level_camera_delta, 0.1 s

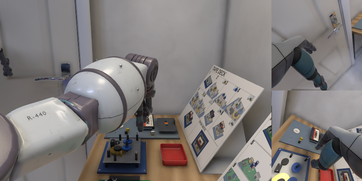R 22 317 733, 1 100 7, 24 -7 97, 25, tips 22 26 153, 22 88 154, 9 54 92. L -549 161 826, 0 100 0, -31 0 -95, 119, tips 21 13 152, 30 -130 154, 6 -130 154. Camera 1215, 0 26 96, 100 1 0

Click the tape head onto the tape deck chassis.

R512501522500494500488t500509500i501493500m500500500 L500500500500500500500
